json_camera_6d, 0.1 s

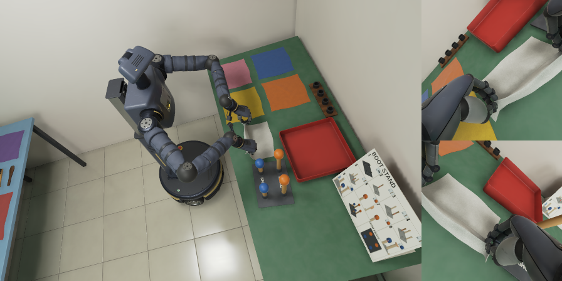R 219 59 1592, 10 52 85, 98 -18 0, 0, tips 18 47 121, 23 58 126, 6 50 122, -10 43 56, -22 41 51. L 200 -110 1684, 8 51 86, -100 4 7, 0, tips 17 -48 121, 24 -64 125, 7 -59 124, -10 -43 56, -22 -42 51. Base. Camera 1489, -21 -50 -84
{"right": {"position": [0.219, 0.059, 1.592], "rotation": [-0.154, -0.831, 0.534, 0.983, -0.183, -0.001], "gripper": 0.000, "thumb": [0.018, 0.047, 0.121], "index": [0.023, 0.058, 0.126], "middle": [0.006, 0.050, 0.122], "ring": [-0.010, 0.043, 0.056], "little": [-0.022, 0.041, 0.051]}, "left": {"position": [0.200, -0.110, 1.684], "rotation": [-0.006, 0.861, -0.509, -0.997, 0.036, 0.072], "gripper": 0.000, "thumb": [0.017, -0.048, 0.121], "index": [0.024, -0.064, 0.125], "middle": [0.007, -0.059, 0.124], "ring": [-0.010, -0.043, 0.056], "little": [-0.022, -0.042, 0.051]}, "base": [0.000, 0.000, 0.000]}

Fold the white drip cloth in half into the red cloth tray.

{"right": {"position": [0.238, 0.057, 1.592], "rotation": [-0.146, -0.833, 0.533, 0.988, -0.152, 0.033], "gripper": 0.000, "thumb": [0.019, 0.065, 0.111], "index": [0.021, 0.041, 0.119], "middle": [0.005, 0.042, 0.118], "ring": [-0.010, 0.042, 0.056], "little": [-0.021, 0.042, 0.051]}, "left": {"position": [0.224, -0.114, 1.683], "rotation": [-0.014, 0.861, -0.509, -0.998, 0.015, 0.053], "gripper": 0.000, "thumb": [0.018, -0.067, 0.110], "index": [0.022, -0.052, 0.121], "middle": [0.006, -0.047, 0.119], "ring": [-0.011, -0.042, 0.056], "little": [-0.022, -0.042, 0.051]}, "base": [0.000, 0.000, 0.000]}
